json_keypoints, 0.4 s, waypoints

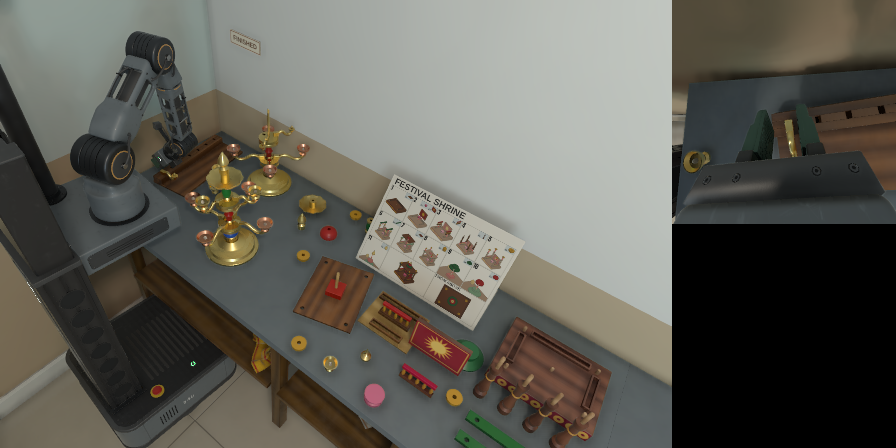R 326 259 861, -16 70 -69, 98 22 -1, 30. Base. Camera -260 -1022 1879, 57 43 -70, 67 -73 9
{"arm": {"points": [345.5, 175.0, 943.9, 301.8, 253.8, 860.8, 351.0, 264.6, 860.4]}, "base": [0.0, 0.0, 0.000]}

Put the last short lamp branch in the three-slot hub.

{"arm": {"points": [348.1, 174.9, 902.9, 303.1, 253.1, 819.9, 352.1, 265.1, 819.9]}}
